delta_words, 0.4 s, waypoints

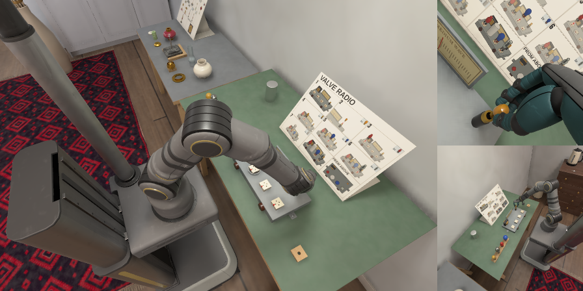R 251 727 349, -3 100 4, 83 0 56, 7, tips 13 27 105, 21 47 106, 5 46 105. Base. Camera 835, -4 81 59, 100 5 0

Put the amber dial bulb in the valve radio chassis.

R right 1 down 4 tipaway 0 close 7t503514495i497491496m500496498 B500500500
